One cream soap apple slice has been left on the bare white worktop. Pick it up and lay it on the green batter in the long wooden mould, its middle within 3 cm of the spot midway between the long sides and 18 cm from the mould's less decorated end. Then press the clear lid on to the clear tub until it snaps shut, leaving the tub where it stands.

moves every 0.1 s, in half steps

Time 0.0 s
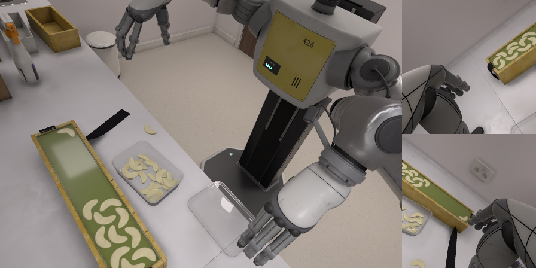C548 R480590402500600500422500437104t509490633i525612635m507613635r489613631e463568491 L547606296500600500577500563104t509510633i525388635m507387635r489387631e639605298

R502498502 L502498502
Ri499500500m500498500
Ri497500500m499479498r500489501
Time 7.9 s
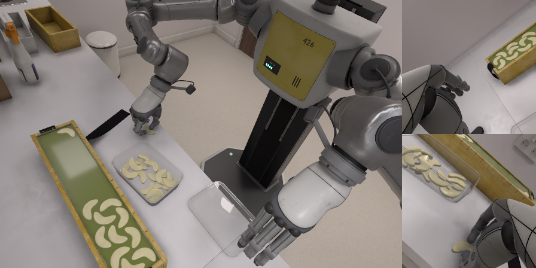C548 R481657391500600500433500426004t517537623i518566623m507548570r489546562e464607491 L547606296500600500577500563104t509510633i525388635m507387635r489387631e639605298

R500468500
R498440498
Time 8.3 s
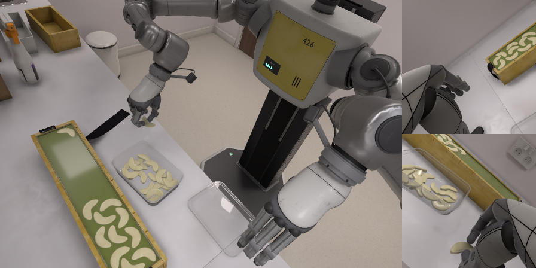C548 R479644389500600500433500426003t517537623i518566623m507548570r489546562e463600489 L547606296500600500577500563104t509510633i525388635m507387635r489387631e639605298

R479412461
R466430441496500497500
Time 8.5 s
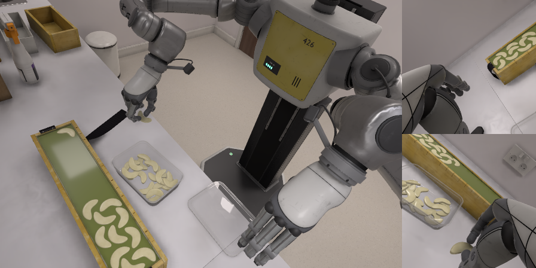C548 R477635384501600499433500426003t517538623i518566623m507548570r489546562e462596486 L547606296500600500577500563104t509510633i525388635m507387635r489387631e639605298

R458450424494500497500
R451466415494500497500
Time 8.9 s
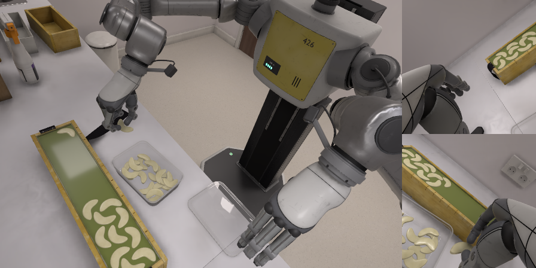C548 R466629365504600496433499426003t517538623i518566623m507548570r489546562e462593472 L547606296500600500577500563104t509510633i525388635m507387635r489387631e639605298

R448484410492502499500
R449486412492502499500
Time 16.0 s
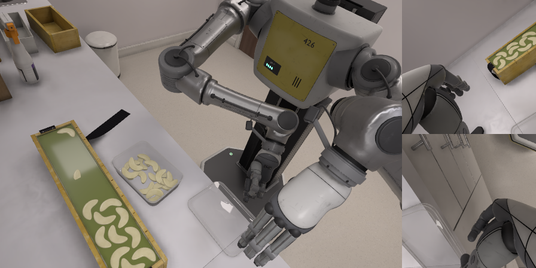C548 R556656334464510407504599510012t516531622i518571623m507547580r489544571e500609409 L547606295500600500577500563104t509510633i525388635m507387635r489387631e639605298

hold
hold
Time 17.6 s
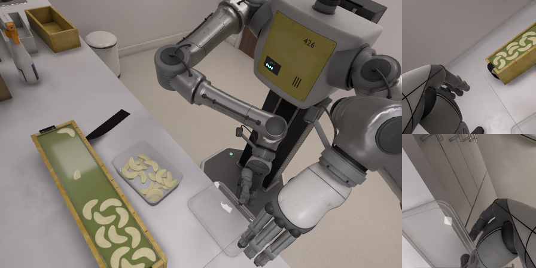C548 R549657329465509407503600508012t516531622i518571623m507547580r489544571e497608411 L547606295500600500577500563104t509510633i525388635m507387635r489387631e639605298

R498498502
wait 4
Rt501504500i500497500
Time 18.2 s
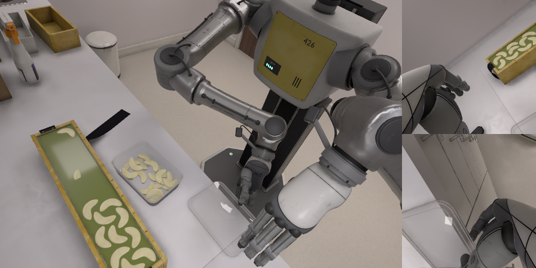C548 R549657329465509407503600508012t516531622i518571623m507547580r489544571e497608411 L547606295500600500577500563104t509510633i525388635m507387635r489387631e639605298

Rt501505500i500496500
Rt501505500i500495500
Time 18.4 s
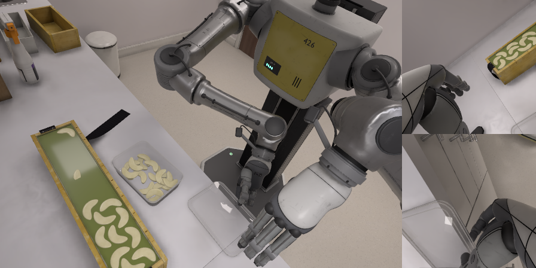C548 R549657329465509407503600508008t517534622i518569623m507547580r489544571e497608411 L547606295500600500577500563104t509510633i525388635m507387635r489387631e639605298

Rt501505500i501495500
Rt501505500i501495500
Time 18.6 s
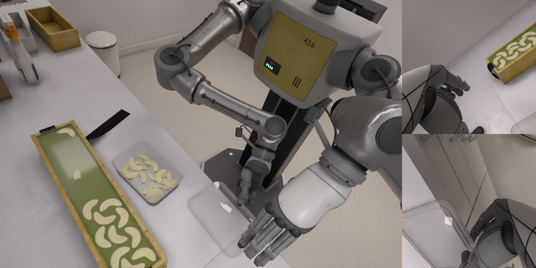C548 R549657329465509407503600508004t517537622i518566624m507547580r489544571e497608411 L547606295500600500577500563104t509510633i525388635m507387635r489387631e639605298

Rt501505500i501495500
Rt501505500i500495500
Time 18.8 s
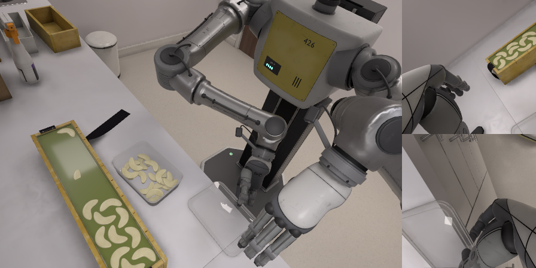C548 R549657329465509407503600508000t518540622i519563624m507547580r489544571e497608411 L547606295500600500577500563104t509510633i525388635m507387635r489387631e639605298

Rt501505500i500495500
Rt500501500i500495500
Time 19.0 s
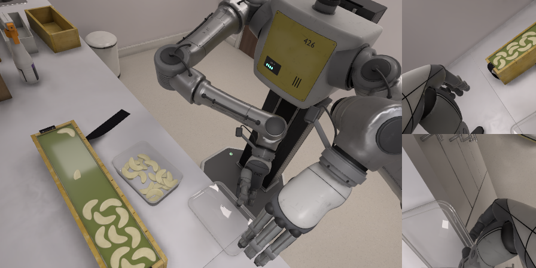C548 R549657329465509407503600508000t518542623i519560624m507547580r489544571e497608411 L547606295500600500577500563104t509510633i525388635m507387635r489387631e639605298

Rt500499500i501495500
Rt500503499i500499499
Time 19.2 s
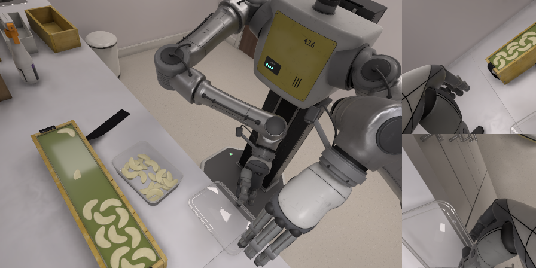C548 R549657329465509407503600508000t518542623i519558624m507547580r489544571e497608411 L547606295500600500577500563104t509510633i525388635m507387635r489387631e639605298

Rt501507498i501497498m500500498r500500498
Rt501510496i501495496m500500496r500500497
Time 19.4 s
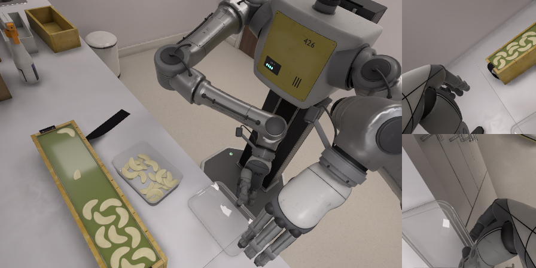C548 R549657329465509407503600508000t518543622i520558623m507547580r489544571e497608411 L547606295500600500577500563104t509510633i525388635m507387635r489387631e639605298

Rt501507497i501495497r500500497
Rt501508497m500500497r500500497
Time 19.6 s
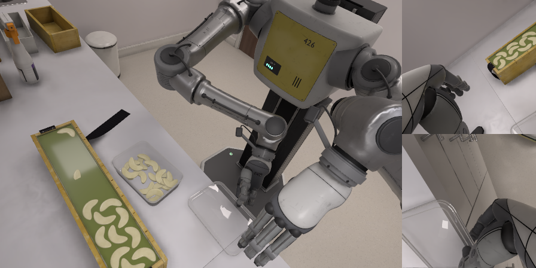C548 R549657329465509407503600508000t518543622i520557623m507547577r489544568e497608411 L547606295500600500577500563104t509510633i525388635m507387635r489387631e639605298

R500492502t501508497m500500497r500500497
R499480504t501508497m500500497r500500497
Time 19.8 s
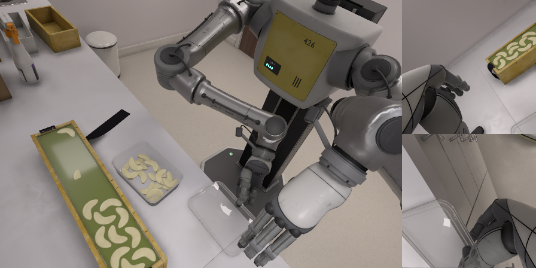C548 R549656329465509407503600508000t519544622i520558623m507547575r489544567e497608411 L547606295500600500577500563104t509510633i525388635m507387635r489387631e639605298

R501458504t501506498m500500497r500501497
R502436502t500503499i500498499m500500497r500501497e495456491
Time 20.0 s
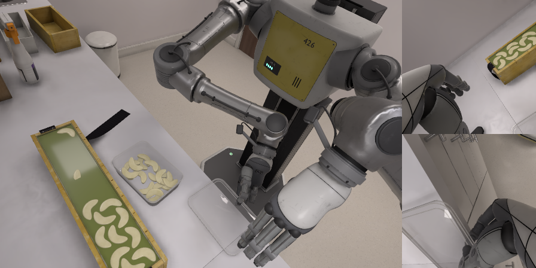C548 R549653329465509407503600508000t519544622i520558623m507547573r489544565e496606411 L547606295500600500577500563104t509510633i525388635m507387635r489387631e639605298

R498416502t500502499m500500497
R493402505t500503499r500501499
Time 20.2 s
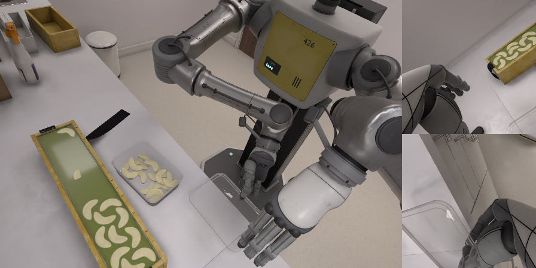C548 R549644329465509407503600508000t519544622i519558623m507547571r489545563e495600410 L547606295500600500577500563104t509510633i525388635m507387635r489387631e639605298

R475412519498498500500
R445442537498496500500t500505498i501496498m500501499r500501499
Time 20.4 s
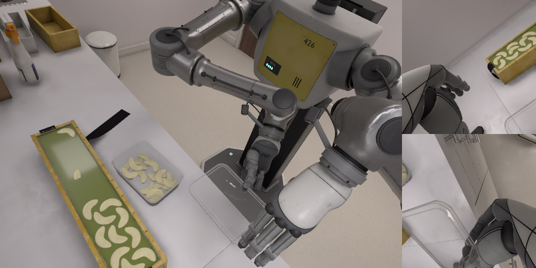C548 R547635330466509407504600508000t519544622i519558623m507547570r489545563e493594412 L547606295500600500577500563104t509510633i525388635m507387635r489387631e639605298

R419470550496494497500t500506498i501495498
R410490556497494495500m500501498r500501498
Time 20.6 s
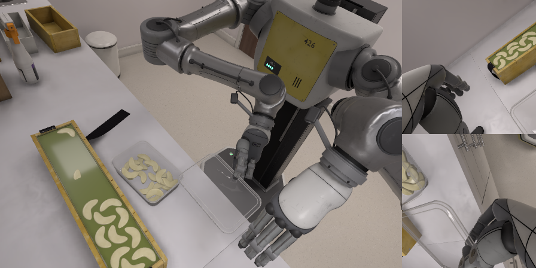C548 R539631335468508406504600507000t519544622i520558623m507548570r489546562e484592420 L547606295500600500577500563104t509510633i525388635m507387635r489387631e639605298

R408502556496494497500t500507497i501494497e421494606
R410506556496492497500t500507497
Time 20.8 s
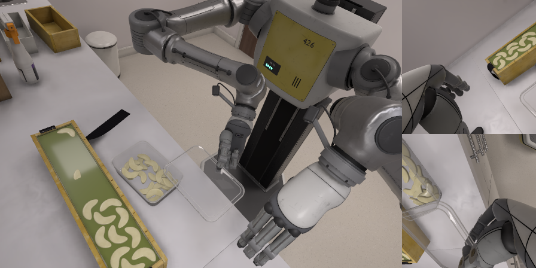C548 R529631341470508405506600506000t519544622i520558623m507549568r489546561e476592431 L547606296500600500577500563104t509510633i525388635m507387635r489387631e639605298

R410504556498492498500t500506498i501494498
R410502556499492496500t500507498i501494498e449490624
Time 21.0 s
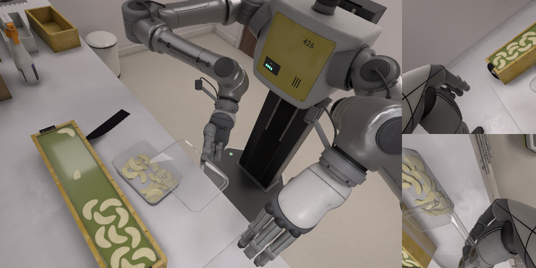C548 R519632347473507404506600506000t519544622i520558623m507549568r489547561e469591444 L547606295500600500577500563104t509510633i525388635m507387635r489387631e639605298

R410502554497494495500t500506498i501495498e457488625
R416504555496494497500t500504498i500497498e468482619
